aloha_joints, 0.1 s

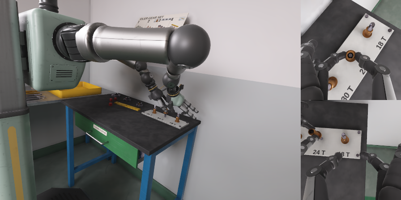R joints 110 82 -120 124 -47 -24 -156, 546 -377 887, 61 5 -79, 14 -99 4, 38, tips 0 -29 145, 23 100 132, 0 27 146, -23 102 129. L joints 95 -10 -112 70 -37 -6 -157, 608 -257 854, 36 -48 -80, -85 -53 -6, 15, tips 0 16 144, 23 -77 145, 0 -16 147, -23 -79 145. Torso joints 665. Base. Camera -204 -759 1153, 76 59 -25, 63 -77 11
[1.652, -0.170, -1.962, 1.216, -0.646, -0.105, -2.737, 0.12, 0.000, 0.016, 0.144, 0.023, -0.077, 0.145, 0.000, -0.016, 0.147, -0.023, -0.079, 0.145, 1.923, 1.437, -2.100, 2.167, -0.826, -0.424, -2.723, 0.30, 0.000, -0.029, 0.145, 0.023, 0.100, 0.132, 0.000, 0.027, 0.146, -0.023, 0.102, 0.129, 0.665, 0.000, 0.000, 0.000]

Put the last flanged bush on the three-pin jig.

[1.643, -0.174, -1.969, 1.208, -0.640, -0.106, -2.741, 0.00, 0.000, 0.010, 0.142, 0.023, -0.078, 0.145, 0.000, -0.006, 0.143, -0.023, -0.079, 0.145, 1.923, 1.437, -2.100, 2.167, -0.826, -0.424, -2.723, 0.31, 0.000, -0.029, 0.145, 0.023, 0.103, 0.128, 0.000, 0.027, 0.146, -0.023, 0.102, 0.130, 0.665, 0.000, 0.000, 0.000]
